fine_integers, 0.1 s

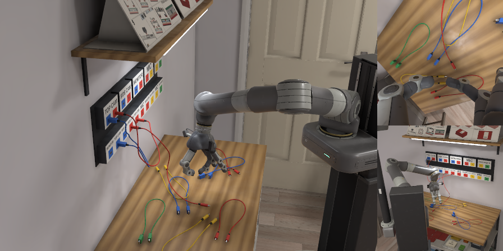R 571 -160 935, 19 10 -98, -94 -29 -21, 24, tips 0 -25 158, 30 125 157, 0 23 160, -30 125 157. Base. Camera 1164 1232 1852, -34 -84 -42, -93 37 1
57075,-15967,93451,-23736,17476,-1409,2419,0,-2476,15783,3034,12477,15682,0,2273,15997,-3034,12464,15700,0,0,0

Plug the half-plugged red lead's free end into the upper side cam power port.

55946,-15826,90674,-27267,14256,-382,2414,0,-2465,15787,3034,12460,15701,0,2316,15985,-3034,12456,15708,-4,0,2
